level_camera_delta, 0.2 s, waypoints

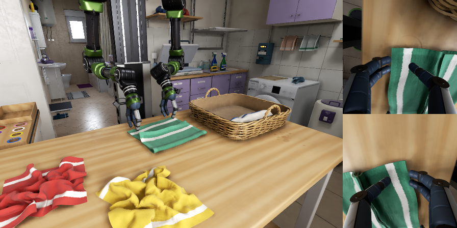R -169 349 749, 2 100 -4, -54 4 84, 37, tips 0 -28 145, 12 26 146, -12 26 146. L -10 348 890, 3 100 -4, 65 -5 -76, 37, tips 0 28 146, 12 -27 147, -12 -27 147. Base. Camera 1263, 0 36 93, 100 0 0

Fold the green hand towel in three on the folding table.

R499508499501501501501t500500500i500501500m500500500 L499508500500500500499t500501499i500499499m500500499 B500500500
